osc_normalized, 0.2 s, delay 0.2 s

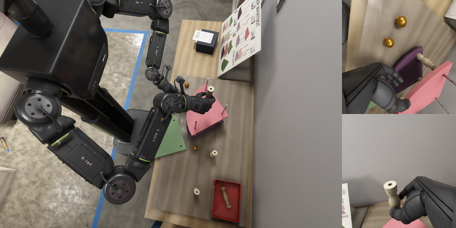R 534 1 310, 28 71 -65, 93 -37 0, 8, tips 13 24 104, 13 52 105, 6 37 53, -8 35 47, -18 35 43. L 426 64 129, 88 -46 10, -11 1 99, 35, tips 12 -15 104, 20 -63 106, 5 -63 105, -8 -34 55, -18 -33 50. Base. Camera 491 -308 941, -14 32 -94, 98 17 -8

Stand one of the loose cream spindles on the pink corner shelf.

[-0.011, 0.169, -0.031, 0.001, 0.007, 0.025, 1.00, 0.000, 0.000, 0.000, 0.000, 0.000, 0.000, 0.000, 0.000, 0.000, 0.000, 0.000, 0.000, 0.000, 0.000, 0.000, 0.000, 0.003, 0.000, 0.000, 0.000, 0.000, 0.12, 0.000, 0.000, 0.000, 0.000, 0.000, 0.000, 0.000, 0.000, 0.000, 0.000, 0.000, 0.000, 0.000, 0.000, 0.000, 0.000, 0.000, 0.000]
